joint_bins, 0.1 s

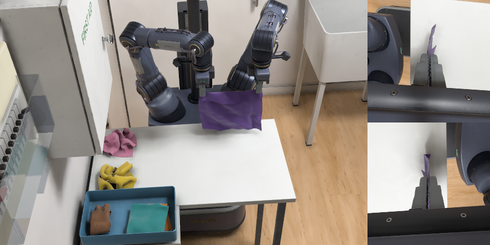R joints -33 25 22 70 -17 106 -36, 346 10 1107, -9 0 -100, -100 1 9, 2. L joints -21 3 0 82 -17 107 -72, 347 219 1107, -9 0 -100, 100 0 -9, 2. Torso joints 396. Base. Camera 1709 -53 2169, -75 -1 -66, 3 100 -5

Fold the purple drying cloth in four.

128 128 128 128 129 128 128 0 128 127 128 128 128 128 128 0 128 128 128 128
